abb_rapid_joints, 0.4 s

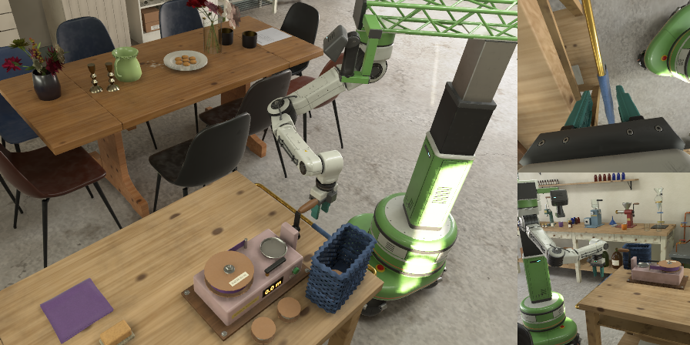R joints -14 63 -92 100 -117 92 158, 484 406 871, 0 1 -100, -71 -71 -1, 44. Torso joints 467. Camera 712 1565 1966, 0 -78 -63, -100 -5 5
MoveAbsJ [-13.5,62.9,-92.1,99.8,-117.3,92.3,158.2], vmax, fine, tool0;
g_MoveTo 44.3;
Set_torso [466.8];

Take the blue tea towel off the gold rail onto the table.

MoveAbsJ [-13.6,61.3,-93.8,97.0,-118.9,90.2,156.6], vmax, fine, tool0;
